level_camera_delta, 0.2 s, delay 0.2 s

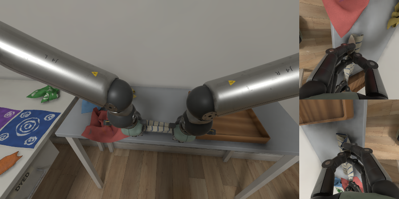R 123 490 367, 1 86 51, -11 50 -86, 0, tips 0 -6 145, 23 -6 143, 0 10 149, -23 -3 145. L -54 487 386, 9 86 50, 5 -50 86, 0, tips 0 9 145, 23 6 143, 0 -8 149, -23 6 144. Base. Camera 551, 0 65 76, 100 0 0

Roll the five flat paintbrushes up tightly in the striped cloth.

R502494516475499500501t500513493i500500500m500487495r500498499 L502492519476501505500t500488494i500500500m500514494r500500500 B500500500
